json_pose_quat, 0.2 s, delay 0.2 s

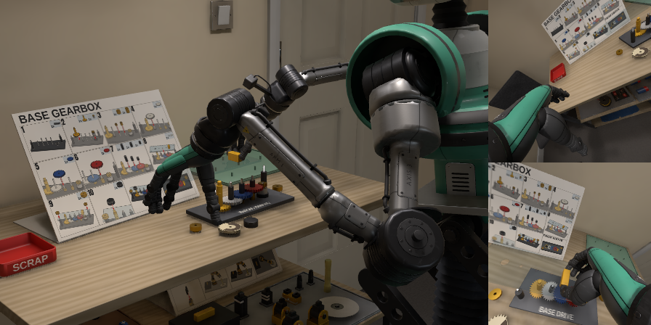R 541 18 145, 11 30 -95, 95 -31 1, 28, tips 15 26 124, 21 71 125, 4 66 124, -13 65 121, -28 66 109. L 315 456 174, 0 0 -100, -100 0 0, 96, tips 15 12 123, 21 -106 124, 4 -106 125, -13 -107 122, -28 -104 102. Base. Camera -413 1284 580, 57 -77 -28, -80 -59 0
{"right": {"position": [0.541, 0.018, 0.145], "rotation": [0.092, -0.798, -0.579, -0.137], "gripper": 0.028, "thumb": [0.015, 0.026, 0.124], "index": [0.021, 0.071, 0.125], "middle": [0.004, 0.066, 0.124], "ring": [-0.013, 0.065, 0.121], "little": [-0.028, 0.066, 0.109]}, "left": {"position": [0.315, 0.456, 0.174], "rotation": [0.001, 0.707, -0.707, 0.000], "gripper": 0.096, "thumb": [0.015, 0.012, 0.123], "index": [0.021, -0.106, 0.124], "middle": [0.004, -0.106, 0.125], "ring": [-0.013, -0.107, 0.122], "little": [-0.028, -0.104, 0.102]}, "base": [0.000, 0.000, 0.000]}

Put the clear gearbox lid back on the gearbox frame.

{"right": {"position": [0.512, -0.060, 0.130], "rotation": [0.089, -0.813, -0.559, -0.137], "gripper": 0.013, "thumb": [0.017, 0.040, 0.121], "index": [0.020, 0.058, 0.122], "ring": [-0.013, 0.065, 0.122], "little": [-0.027, 0.067, 0.109]}, "left": {"rotation": [0.000, 0.707, -0.707, 0.000]}}
